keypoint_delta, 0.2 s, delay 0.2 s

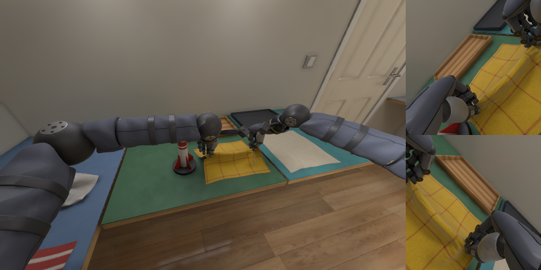R 221 367 475, -2 100 4, -44 -4 90, 0, tips 15 36 125, 22 50 125, 4 49 126, -12 47 122, -27 49 110. L 33 367 425, -1 100 4, -5 4 -100, 0, tips 15 -44 125, 21 -58 125, 4 -53 126, -13 -49 121, -27 -51 109. Base. Head -5 33. Camera 1227, 0 54 84, 100 0 0

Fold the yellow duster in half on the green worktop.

R496471509501501507501500507t502516495i499492497m500494497r500500500l500500500 L497470508498500508498499508t501487495i500505498m500506498r500500500l500500500 B500500500 E500499
